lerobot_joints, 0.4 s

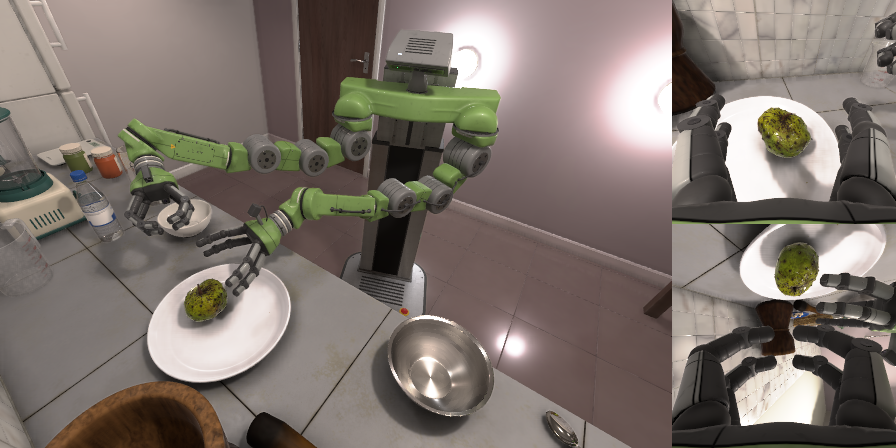R joints 43 81 14 21 105 -124 -107, 693 -475 186, 63 60 -49, -66 75 7, 17, tips 18 -17 130, 18 17 130, -18 17 130, -18 -16 130. L joints -44 48 44 20 153 42 -85, 708 -351 126, 81 -54 -23, -56 -83 0, 126, tips 18 74 147, 18 -74 147, -18 -74 147, -18 74 147. Torso joints 466. Camera 1094 2 612, -76 -19 -62, -26 97 3
{"right_j1.pos": 43.3, "right_j2.pos": 81.5, "right_j3.pos": 14.0, "right_j4.pos": 21.3, "right_j5.pos": 105.4, "right_j6.pos": -124.2, "right_j7.pos": -107.2, "right_grip.pos": 14, "right_thumb_x.pos": 18.4, "right_thumb_y.pos": -16.8, "right_thumb_z.pos": 130.2, "right_index_x.pos": 18.4, "right_index_y.pos": 16.7, "right_index_z.pos": 130.3, "right_middle_x.pos": -18.4, "right_middle_y.pos": 16.7, "right_middle_z.pos": 130.3, "right_ring_x.pos": -18.4, "right_ring_y.pos": -16.3, "right_ring_z.pos": 130.4, "left_j1.pos": -44.0, "left_j2.pos": 47.5, "left_j3.pos": 43.9, "left_j4.pos": 20.1, "left_j5.pos": 152.5, "left_j6.pos": 41.8, "left_j7.pos": -84.8, "left_grip.pos": 100, "left_thumb_x.pos": 18.4, "left_thumb_y.pos": 74.0, "left_thumb_z.pos": 146.6, "left_index_x.pos": 18.4, "left_index_y.pos": -74.1, "left_index_z.pos": 146.5, "left_middle_x.pos": -18.4, "left_middle_y.pos": -74.1, "left_middle_z.pos": 146.5, "left_ring_x.pos": -18.4, "left_ring_y.pos": 74.1, "left_ring_z.pos": 146.5, "t1.pos": 465.7}

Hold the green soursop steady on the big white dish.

{"right_j1.pos": 43.3, "right_j2.pos": 82.3, "right_j3.pos": 13.4, "right_j4.pos": 20.9, "right_j5.pos": 105.4, "right_j6.pos": -124.2, "right_j7.pos": -107.2, "right_grip.pos": 14, "right_thumb_x.pos": 18.4, "right_thumb_y.pos": -16.7, "right_thumb_z.pos": 130.2, "right_index_x.pos": 18.4, "right_index_y.pos": 16.9, "right_index_z.pos": 130.4, "right_middle_x.pos": -18.4, "right_middle_y.pos": 17.0, "right_middle_z.pos": 130.4, "right_ring_x.pos": -18.4, "right_ring_y.pos": -16.5, "right_ring_z.pos": 131.2, "left_j1.pos": -44.0, "left_j2.pos": 47.8, "left_j3.pos": 43.4, "left_j4.pos": 21.0, "left_j5.pos": 152.5, "left_j6.pos": 42.6, "left_j7.pos": -85.3, "left_grip.pos": 100, "left_thumb_x.pos": 18.4, "left_thumb_y.pos": 74.0, "left_thumb_z.pos": 146.6, "left_index_x.pos": 18.4, "left_index_y.pos": -74.1, "left_index_z.pos": 146.5, "left_middle_x.pos": -18.4, "left_middle_y.pos": -74.1, "left_middle_z.pos": 146.5, "left_ring_x.pos": -18.4, "left_ring_y.pos": 74.1, "left_ring_z.pos": 146.5, "t1.pos": 452.8}
